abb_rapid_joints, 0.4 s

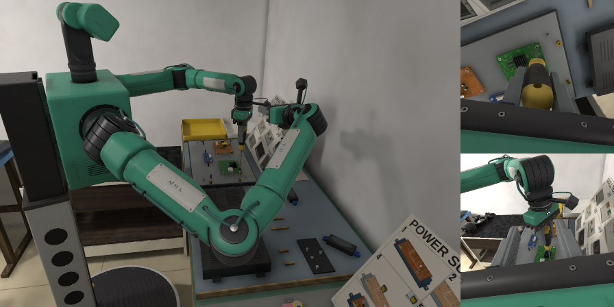R joints 50 61 -29 102 -38 67 -55, 562 -258 381, 8 99 -14, 100 -8 0, 49. L joints 92 8 -85 84 -89 95 27, 584 -68 200, 0 -1 -100, -75 -66 1, 33. Torso joints 652. Base. Camera -14 -1014 684, 45 78 -45, 87 -49 3
T_ROB_R: MoveAbsJ [50.4,60.8,-28.5,101.6,-38.3,66.5,-55.2], vmax, fine, tool0;
T_ROB_R: g_MoveTo 49.5;
T_ROB_L: MoveAbsJ [92.0,8.2,-85.5,83.6,-88.6,94.5,26.8], vmax, fine, tool0;
T_ROB_L: g_MoveTo 32.8;
Set_torso [651.9];
Set_base [0.0,0.0,0.0];

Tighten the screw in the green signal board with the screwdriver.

T_ROB_R: MoveAbsJ [50.4,60.7,-28.6,101.5,-38.3,66.6,-55.1], vmax, fine, tool0;
T_ROB_L: MoveAbsJ [91.6,8.0,-85.3,83.8,-88.8,95.0,-29.8], vmax, fine, tool0;
T_ROB_L: g_MoveTo 0.0;
